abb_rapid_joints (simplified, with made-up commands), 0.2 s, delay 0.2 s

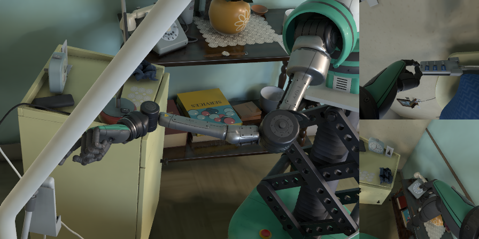R joints 121 17 -83 108 -102 97 -91, 426 62 1106, 0 0 -100, 100 0 0, 96, tips 15 -12 123, 21 106 124, 4 106 125, -13 107 122, -28 104 102. L joints -12 55 34 83 -29 -55 27, 328 849 962, -36 87 -34, -77 -48 -43, 0, tips 33 -78 94, 29 -110 122, 5 -40 64, -10 -38 59, -22 -38 55. Torso joints 223. Camera -338 1648 1913, 38 -70 -61, -84 -53 8
T_ROB_R: MoveAbsJ [121.2,17.3,-82.5,108.3,-102.1,97.1,-90.7], v10, fine, tool0;
T_ROB_R: g_MoveTo 96.0;
T_ROB_R: Set_thumb [14.9,-12.0,123.1];
T_ROB_R: Set_index [21.1,105.6,124.2];
T_ROB_R: Set_middle [3.9,106.3,125.3];
T_ROB_R: Set_ring [-12.6,106.7,121.6];
T_ROB_R: Set_little [-28.2,104.3,102.2];
T_ROB_L: MoveAbsJ [-12.4,55.3,34.2,83.0,-29.4,-55.1,27.4], v10, fine, tool0;
T_ROB_L: g_MoveTo 0.0;
T_ROB_L: Set_thumb [32.8,-78.2,94.2];
T_ROB_L: Set_index [29.0,-110.0,121.6];
T_ROB_L: Set_middle [5.3,-40.2,63.8];
T_ROB_L: Set_ring [-9.9,-37.5,58.9];
T_ROB_L: Set_little [-21.8,-37.6,54.6];
Set_torso [223.2];

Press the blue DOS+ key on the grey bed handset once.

T_ROB_L: MoveAbsJ [-10.4,55.8,32.3,80.7,-32.1,-54.9,30.0], v50, fine, tool0;
T_ROB_L: Set_thumb [32.8,-78.8,94.4];
T_ROB_L: Set_index [29.2,-109.4,121.4];
T_ROB_L: Set_middle [5.3,-40.2,63.7];
T_ROB_L: Set_ring [-9.9,-37.5,58.8];
T_ROB_L: Set_little [-21.8,-37.3,54.7];
